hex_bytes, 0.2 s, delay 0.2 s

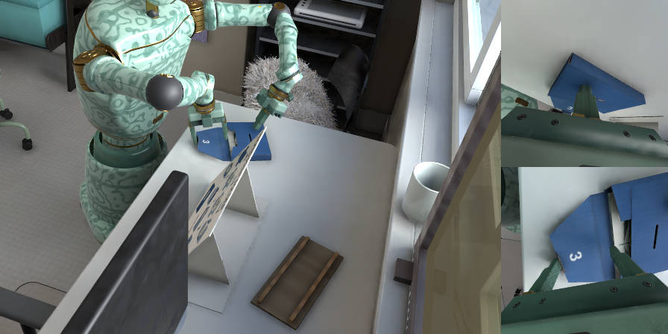R -47 1037 1342, 16 99 2, 98 -16 15, 91. L 110 1027 1415, -44 86 -25, 49 -1 -87, 0. Base. Camera 1065, 6 65 76, 100 -9 0

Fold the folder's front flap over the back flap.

7F48B872C8008008002EE800800800800800800FFF800800800
